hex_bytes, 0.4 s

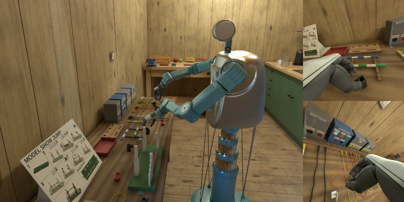R 46 562 1841, 0 100 0, -60 0 80, 20, tips 15 29 124, 21 64 126, 4 64 126. L -31 652 1496, -17 89 41, 92 0 38, 28, tips 15 -26 124, 21 -68 126, 4 -68 125. Base. Camera 725, 0 30 95, 100 1 0

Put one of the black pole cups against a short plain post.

800800800800800800C918008008008008008008008008007F97F697C7F4800818AD2800800800800800800800800800800800800
